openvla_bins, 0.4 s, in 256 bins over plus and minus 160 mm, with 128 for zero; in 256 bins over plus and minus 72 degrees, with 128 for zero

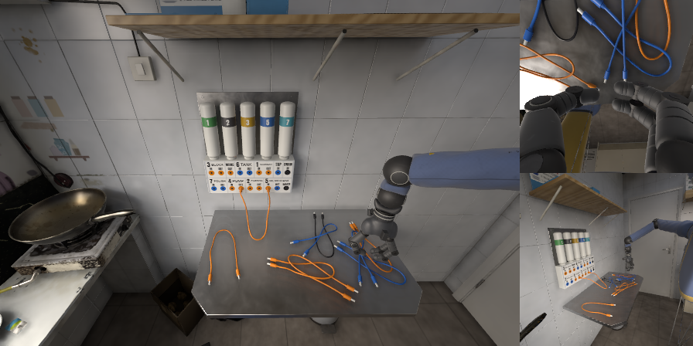R 407 308 722, -3 90 44, 99 9 -13, 20, tips 0 -22 159, 15 21 160, -15 21 160. Base. Head 7 31. Camera 777, 0 -86 -51

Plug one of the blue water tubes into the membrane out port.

168 151 120 128 124 125 34 128 128 128 128 128 128 128 128 128 128 128 128 128 128
